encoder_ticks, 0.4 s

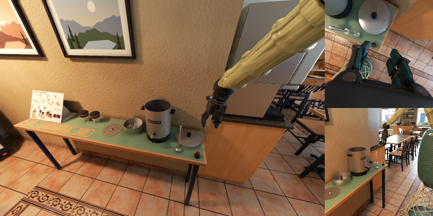R joints 158 -3 16 111 -3 -37 3, 694 -52 1072, 17 6 -98, 25 -97 -2, 57. Torso joints 580. Base. Camera 135 31 1454, 82 30 -50, 34 -94 0
3850,2012,2226,3309,2010,1627,2086,57,580,0,0,2048

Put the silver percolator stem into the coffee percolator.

3842,1963,2306,3295,2015,1699,2084,57,580,0,0,2048
